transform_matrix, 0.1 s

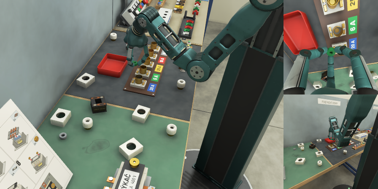R 151 -430 95, 0 0 -100, 23 97 0, 20, tips 0 -19 152, 18 10 152, -14 8 152. Base. Camera 914 274 749, -60 -50 -62, -69 72 8
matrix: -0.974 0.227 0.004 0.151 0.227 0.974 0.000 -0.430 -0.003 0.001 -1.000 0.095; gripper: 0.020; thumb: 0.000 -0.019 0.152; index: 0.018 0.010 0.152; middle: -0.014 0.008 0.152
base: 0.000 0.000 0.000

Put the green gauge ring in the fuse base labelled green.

matrix: -0.950 0.311 -0.005 0.111 0.311 0.950 -0.001 -0.424 0.005 -0.003 -1.000 0.092; gripper: 0.006; thumb: 0.000 -0.015 0.150; index: 0.011 0.005 0.148; middle: -0.009 0.006 0.149
